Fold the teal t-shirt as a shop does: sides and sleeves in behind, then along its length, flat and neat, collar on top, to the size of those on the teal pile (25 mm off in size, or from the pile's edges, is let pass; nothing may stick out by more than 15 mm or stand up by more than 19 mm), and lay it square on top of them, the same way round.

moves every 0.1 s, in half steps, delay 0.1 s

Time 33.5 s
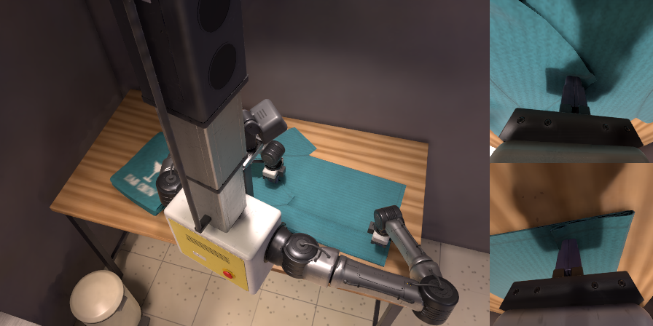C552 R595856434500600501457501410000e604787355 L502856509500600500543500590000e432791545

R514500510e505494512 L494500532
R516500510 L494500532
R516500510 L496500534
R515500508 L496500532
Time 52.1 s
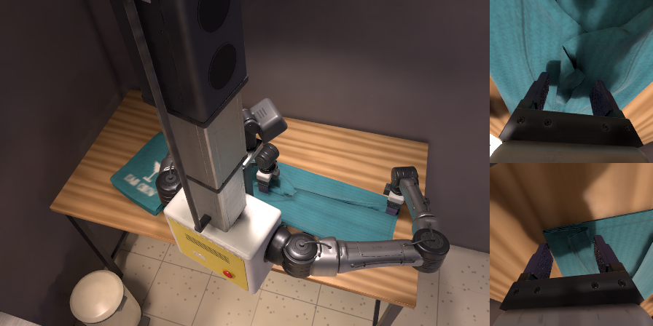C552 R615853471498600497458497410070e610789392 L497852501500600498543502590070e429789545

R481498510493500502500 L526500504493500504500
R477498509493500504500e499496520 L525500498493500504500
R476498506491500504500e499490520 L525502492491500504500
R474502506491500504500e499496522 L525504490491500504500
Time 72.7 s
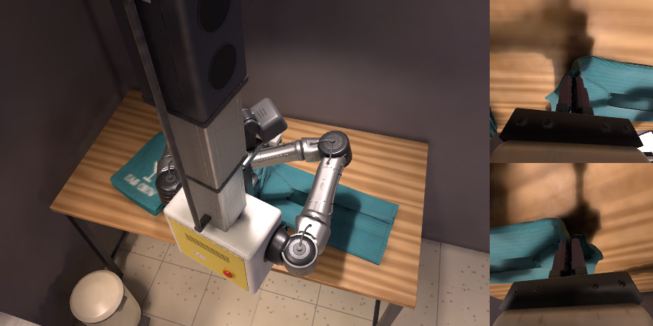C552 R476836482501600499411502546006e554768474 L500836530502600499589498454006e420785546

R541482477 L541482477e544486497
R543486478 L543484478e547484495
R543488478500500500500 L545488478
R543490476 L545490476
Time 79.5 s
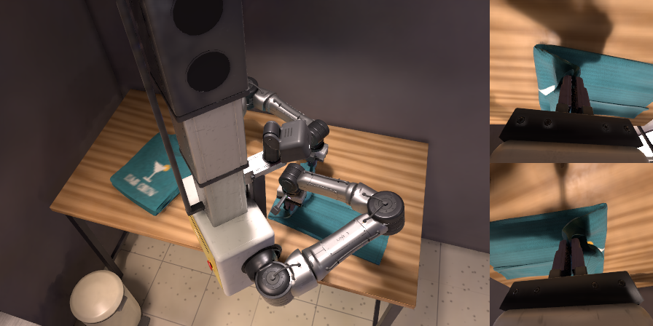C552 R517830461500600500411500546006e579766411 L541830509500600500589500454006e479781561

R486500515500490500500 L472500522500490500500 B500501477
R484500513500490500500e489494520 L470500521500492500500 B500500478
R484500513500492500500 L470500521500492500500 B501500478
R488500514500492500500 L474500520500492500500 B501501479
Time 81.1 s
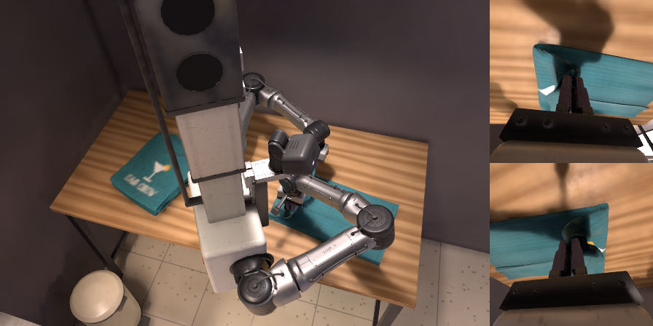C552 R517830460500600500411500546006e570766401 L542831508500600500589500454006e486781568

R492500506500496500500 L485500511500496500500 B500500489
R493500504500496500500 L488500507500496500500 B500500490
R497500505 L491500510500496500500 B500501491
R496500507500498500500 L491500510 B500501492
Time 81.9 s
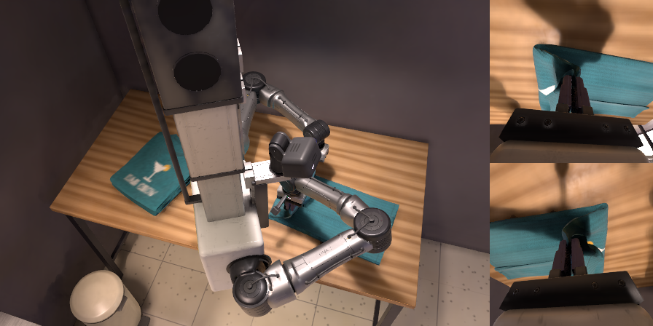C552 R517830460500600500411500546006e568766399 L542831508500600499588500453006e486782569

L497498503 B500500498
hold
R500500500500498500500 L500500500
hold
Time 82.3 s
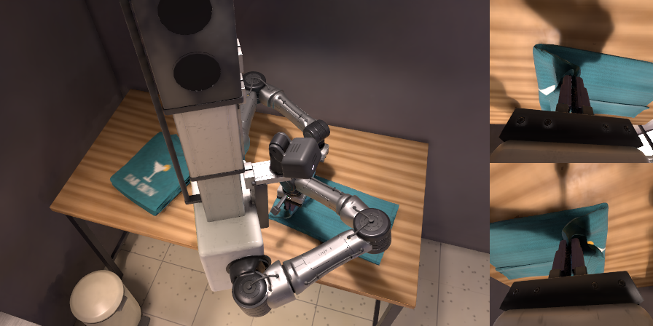C552 R517830460500600501412500547006e567766398 L542830508500600499588500453006e486782569

hold
hold
R505500497 L505500497
R509500496 L509500496
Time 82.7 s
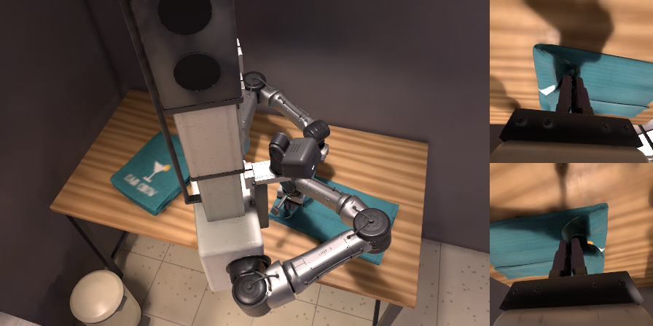C552 R517830460500600501411500546006e567766398 L542830508500600499588500453006e487782569

R515500491 L515498491
R520498486 L521498489
R529498482 L531498485
R538498481 L536498480
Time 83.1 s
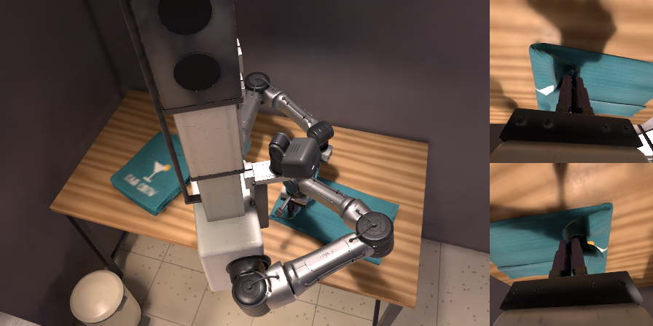C552 R521830458500600501411500546006e569766395 L546830506500600499588500453006e490782568

R540500479 L541500477
R541500477 L543500478
R543500476 L543500478
R543502476 L543500478
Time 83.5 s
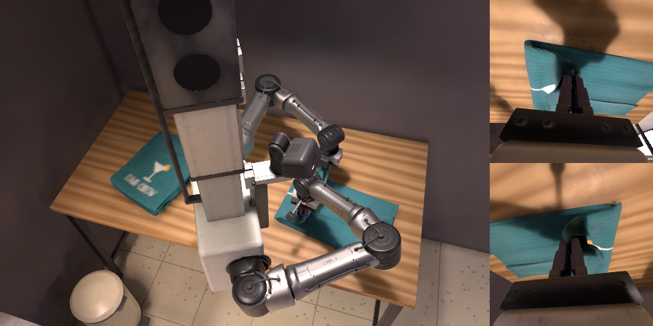C552 R530830454500600501411500546006e572767387 L555830501500600499588500453006e500782564

R543504476 L543502478
R543504476 L543504478
R541504477 L543504476
R541506477 L543504476
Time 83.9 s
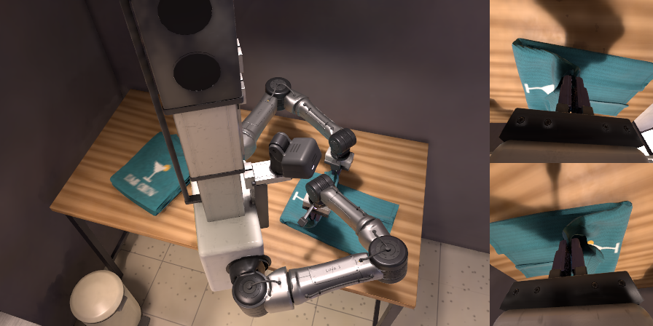C552 R540831448500600501411500546006e574767377 L564831496500600499588500453006e510783559

R543506476 L543506478e539494475
R543506476 L541508477e535496476
R543508478 L541508477500498498500
R543510478498500500500 L543510478
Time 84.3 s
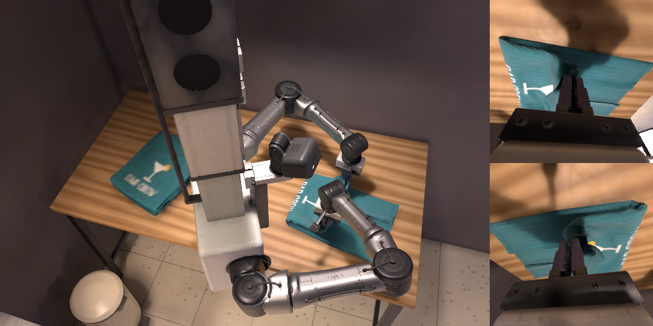C552 R549832443500600501411500546006e575769368 L574832491500600499588500453006e519782554

R541512477 L543510478
R541510477 L541510477
R538512479 L538512481
R536512480 L535512482
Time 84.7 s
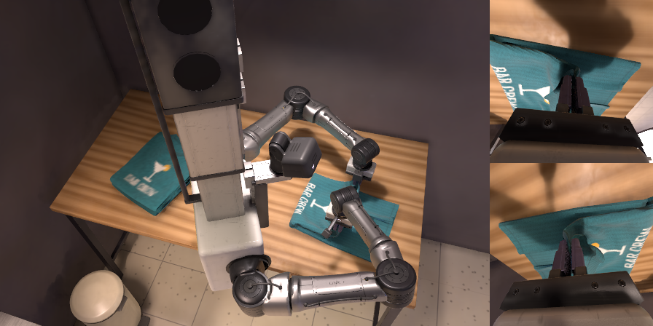C552 R558834439500600500411500546006e576770361 L583835486500600500589500454006e527784547

R529512484 L531510485
R522508487 L524508487
R516506492 L515506491
R512504495 L510504494
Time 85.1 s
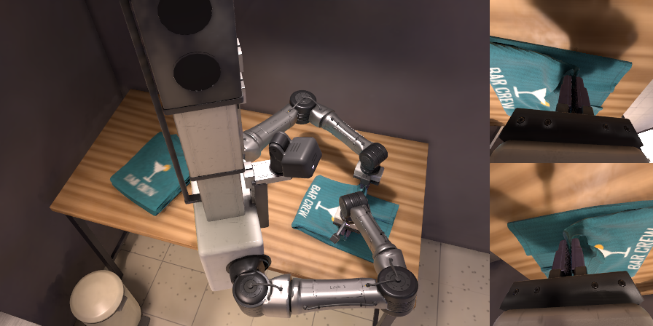C552 R564837435500600500411500546006e576772357 L589837483500600500589500454006e532785542

hold
L502500500
hold
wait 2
R502502499500500502500 L504502499501500502500
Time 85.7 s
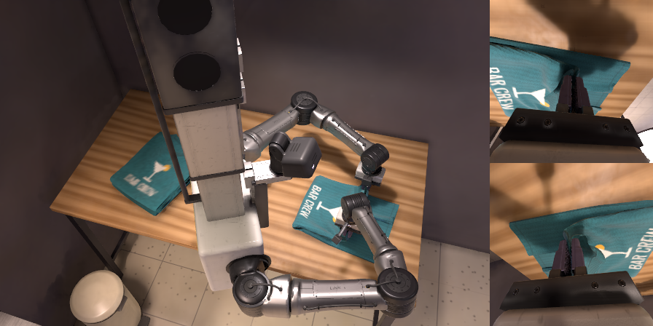C552 R565837435500600500411500546006e576773356 L590837483500600500589500454006e533786541

R507504496501500504500 L507504498
R512508493503500505500 L512506493503500505500
R515510489504500507500 L515510489504500507500
R519512488504500509500e499512481 L519512490506500510500
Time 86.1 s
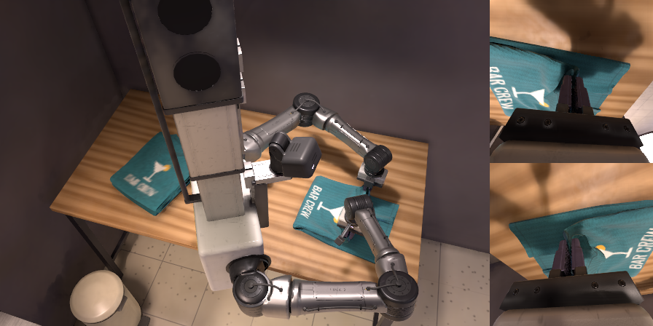C552 R567839434497600501411497546006e576774354 L592838482497600501589503454006e535786539

R521514489506500510500e498512483 L521514491506500510500
R519516490506500510500 L521516491506500508500
R517518490506500510500 L519518490506500508500e522498468
R517520490504500509500 L517518490506502510500
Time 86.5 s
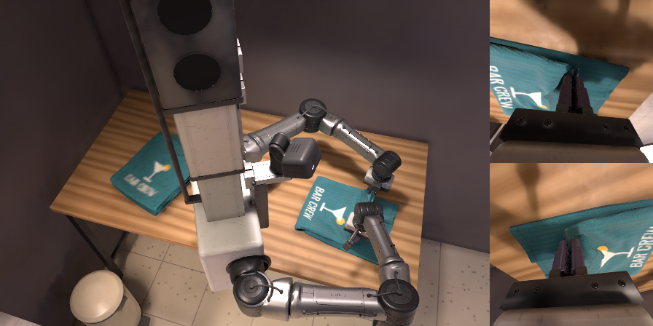C552 R571842432490599505412488546006e575777350 L596842480490599505588511454005e540787533

R517520490504500509500 L516518492506500510500
R515520491506500510500 L516522492506500510500
R515522491506500510500 L514522493504500509500
R512522493504500509500 L512522495504500507500
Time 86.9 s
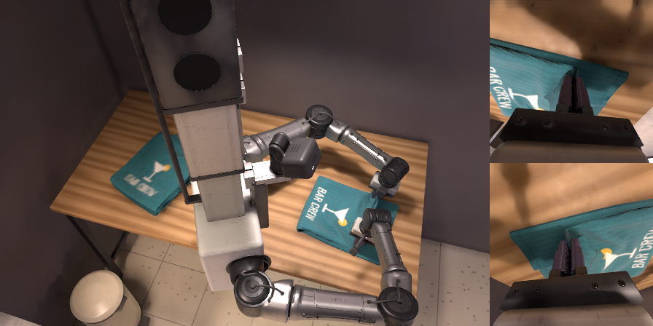C552 R575846430482598509413480545006e575782347 L600846478482598509587520455005e545789525

R510520494504500507500 L509520496506500508500
R507516498503500505500 L507514496
R503510497501500504500 L505508497501500502500
L502504500501500502500
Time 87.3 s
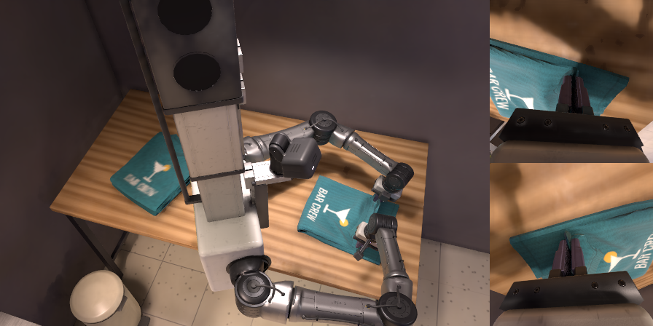C552 R577850429477597512414475545006e574787345 L602850477478597512586525456005e548791520

hold
hold
hold
R500502500500500500540 L500500500500502500540
R500502500500500500540 L500500500498502500540
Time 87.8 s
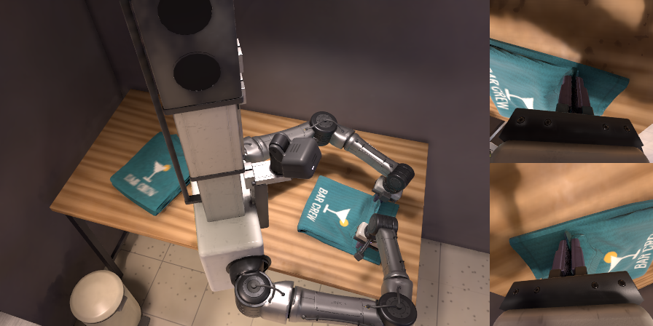C552 R577850429477597512414474545006e574787345 L602850477477596512586526456005e548791519

R500500500499500498540 L500500500499500498540
R500498500499500498540 L500500502499500498540
R500498500497500495540 L500498502497500495540
R500498500496500491540 L500496500496500491540
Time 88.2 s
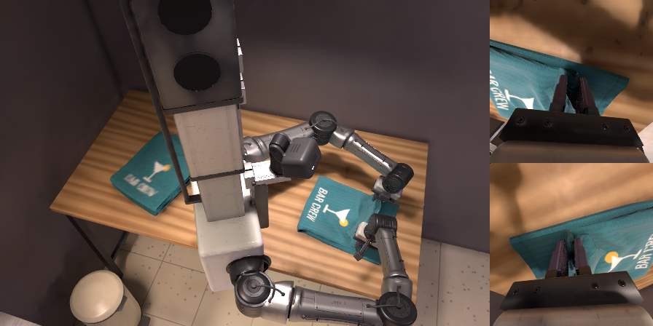C552 R577850429478597511414475545018e574787345 L602850477478597512586525455022e548791520

R498496501495500488540 L498496500493500488540
R496496501493500488540 L498496501491500487540
R497496503491500485540 L497496503493500486540
R497494503492500484540 L495496503493500486536
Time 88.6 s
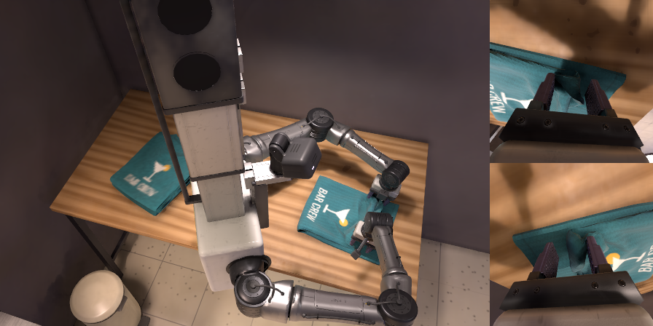C552 R577850429486599507412484546054e575784347 L602850477486599507587515454058e545791524

R495496503493500486500 L496496501491500485500
R493498502493500488500e502482515 L495496503493500488500
R495496503494500490500 L495498503494500490500
R498496501496500493500 L498500501496500493500
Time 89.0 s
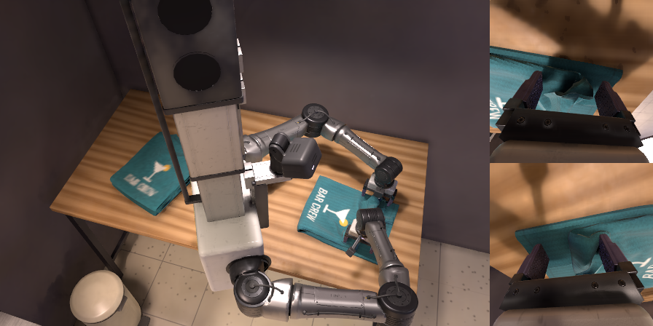C552 R575849429497600502411496546090e575780350 L601849478497600502588504453093e541791530

R498500500 L498500500
hold
hold
hold
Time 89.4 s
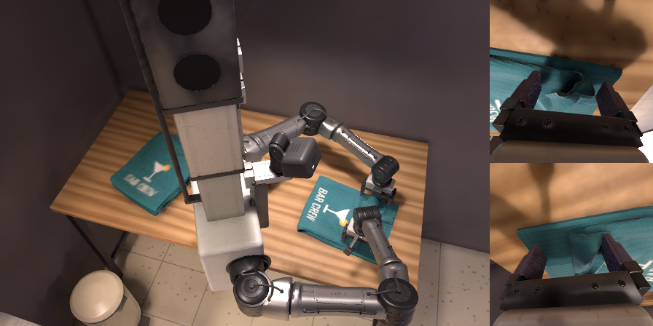C552 R575849430500600500411500546094e576779351 L600848478500600500588500453094e540791532

hold
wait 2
R498500501 L496500501
R493498504 L491500502500498500500
R487496509 L487500503499498498500
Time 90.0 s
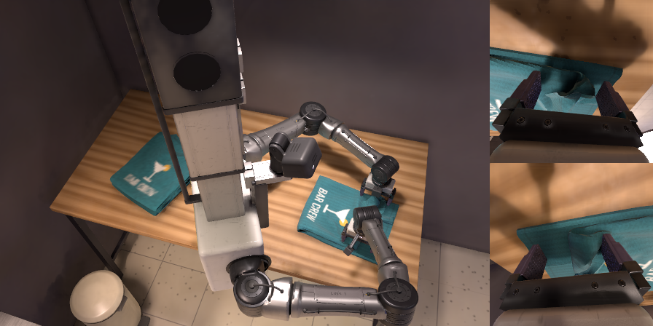C552 R575848430500600500411500546094e576779351 L600848478500600500589500454094e540791532

R484496513499500498500 L484500500499500496500
R482494514497500495500 L484500498498500493500
R482494516496500493500 L484500498494500490500
R483498518494500490500 L487502495491500485500
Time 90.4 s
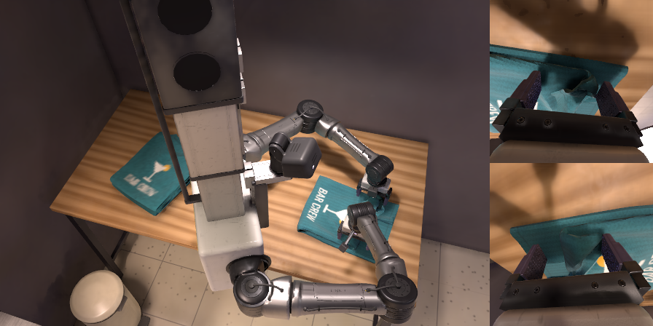C552 R571847432503600499411503546094e576778354 L596848478504600498589495454094e537791535

R485504517493500488500 L492506492492500484500
R492510515493500486500 L501506488493500486500
R500512510493500486500e500490535 L509502488494500490500
R513508499493500488500 L517500488496500493500e505498495
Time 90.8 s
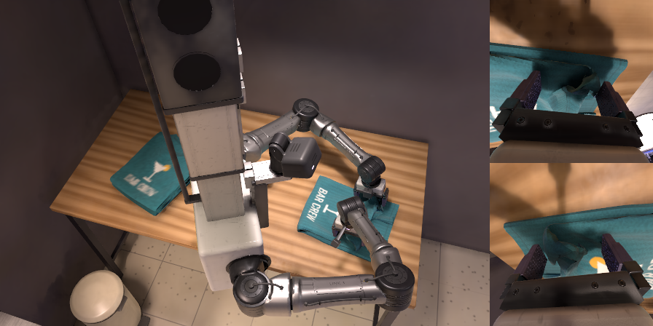C552 R569849436512599494412514546094e576777362 L595849476515599493588483455094e534793539

R525500492494500490500 L522498487497500495500
R528498486498500493500 L522498487497500495500
R528500486499500496500 L522498487
R526500488499500498500 L519500488499500498500
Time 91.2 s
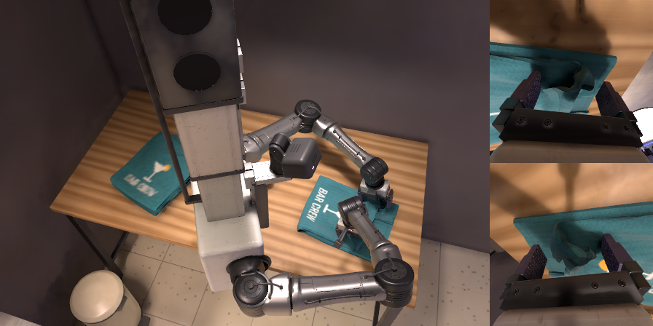C552 R575849434519598490413522545094e576775363 L601849473519598490587479455094e536793536

R524500487499500498500 L519500490499500498500
R526500488499500498500 L521500491499500498500
R526500488499500498500 L519500488499500498500
R526498486499500498500 L519500488499500498500
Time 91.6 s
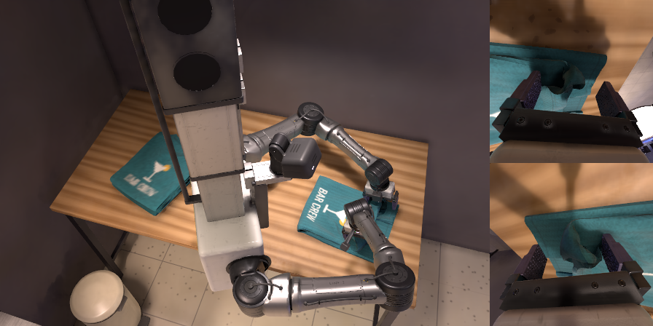C552 R580849431521597489414524545094e576775360 L605849470521597489586476456094e539794533

R524500485499500498500 L519500490499500498500
R526500488 L519500490
R526500488 L519498490500500498500
R524500487 L521498489
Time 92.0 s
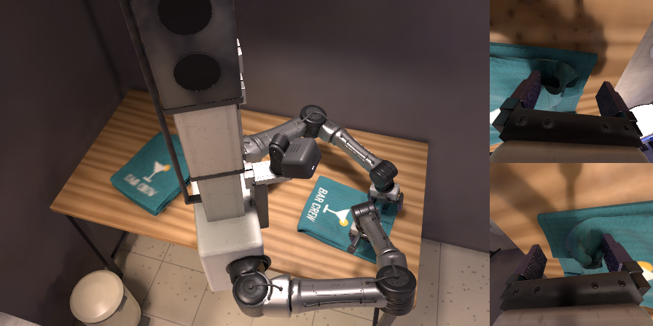C552 R585849429522597488414525545094e576774358 L609849469522597489586475456094e540794531

R524500487499500498500 L519500488
R521500489 L516500492
R516498492 L514500493499500498500
R512500495 L509500496
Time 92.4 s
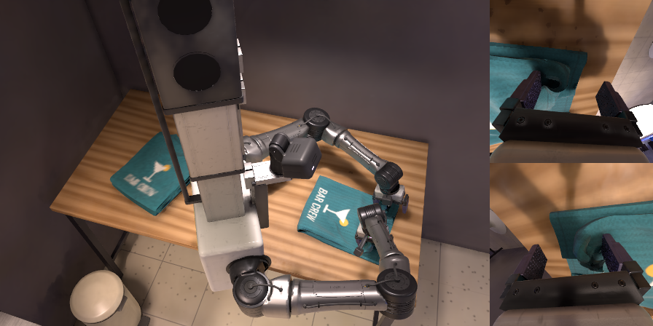C552 R590849426523597488414526545094e576775356 L613849466522597489586475456094e543795527

R507500496e500496500 L505500497500500500500
Re500490502
hold
R500500500
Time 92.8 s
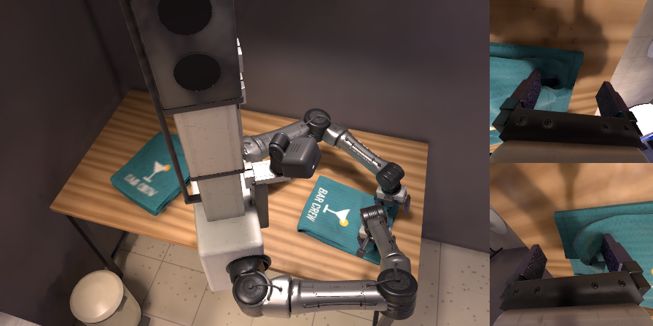C552 R592849426523597488414526545094e576774356 L614849466523597488586474456094e543794526

hold
hold
R504500499 L505500497
R507500496 L507500496498500500500
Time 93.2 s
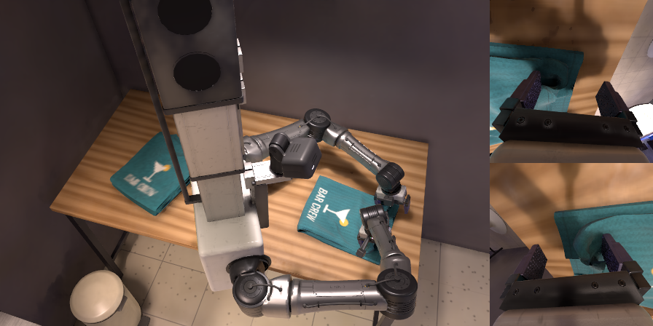C552 R592849426523597488414526544094e576773356 L614849466523597488586474456094e543795526

R512500493 L512500493
R516500492499500498500 L515500491499500498500
R521500489 L521500489
R526500486499500498500 L526502486499500498500
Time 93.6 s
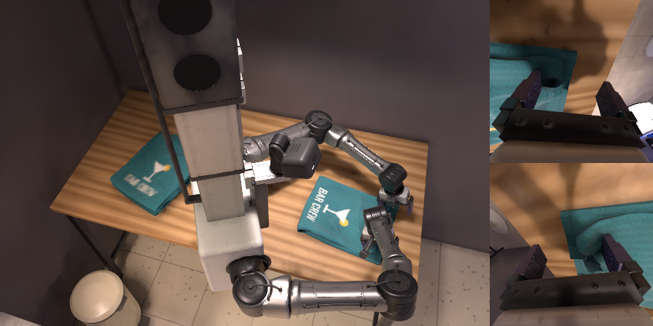C552 R595849424524596487414527544094e576773355 L617849464524596487586473456094e545795524

R533502482 L532502481
R536502478499500498500 L536502480499500498500
R541500477 L540500479
R541500477500500498500 L541500477500500498500
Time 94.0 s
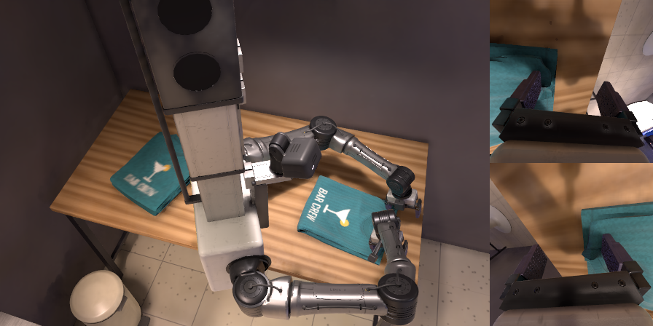C552 R603849419525596486415529544094e575774352 L625849460525596486585471456094e549796515

R543500478 L543500478
R543500478 L543498478
R541496477 L540492479
R536488478 L537482484
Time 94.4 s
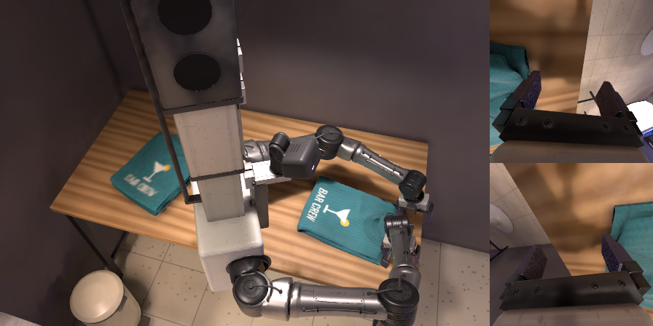C552 R612849415525596487415529544094e575775349 L634849456525596486585471456094e552796506

R525474483 L523470491
R510462492501500502500e496474491 L508460500501500502500e504470493
R498456500503500505500 L497456505503500505500
R493454504502500507500 L492456506504500507500
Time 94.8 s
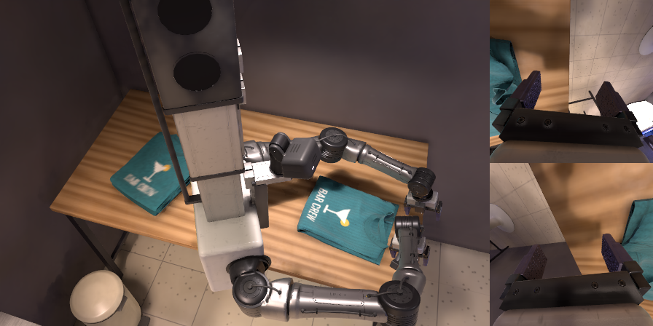C552 R616843412524596488415527544094e575772347 L638842454524596487585472456094e555792500

R488460505502500507500 L487464509504500507500
R484468506504500507500 L483470510504500507500
R477474511504500507500 L478476515504500507500
R470476513504500507500 L473476516502500507500
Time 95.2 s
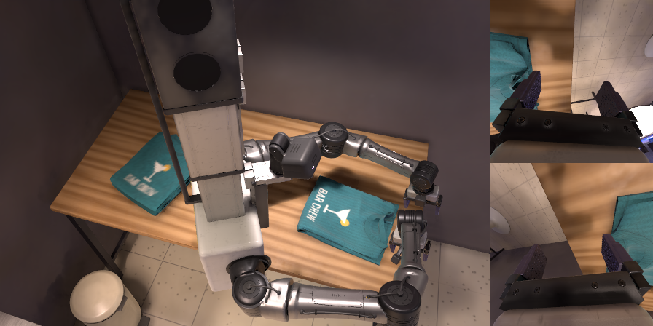C552 R613834413519598490413521545094e574768345 L634834456519598490587478455094e555787501

R467478517502500507500 L468478521502500507500
R462480519502500507500 L461480523504500507500
R458482520504500507500 L459482525504500507500
R454484519504500507500e498484501 L457484524504500507500
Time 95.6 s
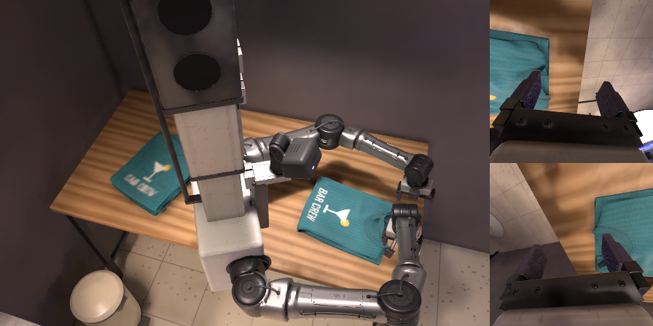C552 R605830417514599493412516546094e573766345 L627829461514599493588484454094e553785509

R453484521504500507500 L457486524504500507500
R453486525502500507500 L456488526502500507500
R453490523502500507500 L456490526502500507500e482488541
R453490523502500507500 L454490526502500507500e480488540
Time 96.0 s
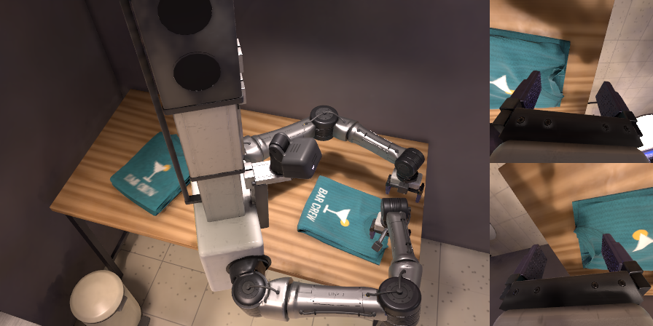C552 R594826422509599495412510546094e573763346 L617826466510599495588489454094e549783518

R457492522503500505500 L457492524502500507500e481494536
R459494523503500505500 L459494523502500507500e484496533
R459494523503500505500 L460496521e480496532
R459496523503500505500 L460496521501500504500e480496532
